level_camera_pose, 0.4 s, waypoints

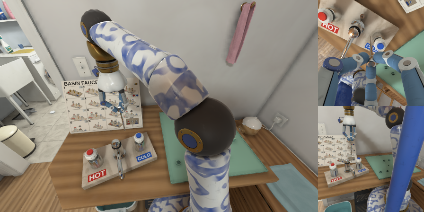R -149 287 348, -1 100 0, 92 1 38, 10, tips 0 -12 146, 12 6 146, -12 7 146. Base. Camera 570, 0 62 78, 100 0 0
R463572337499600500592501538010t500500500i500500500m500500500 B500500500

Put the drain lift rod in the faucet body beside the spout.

R449587338498600500590501543000t500508496i490495495m510494494
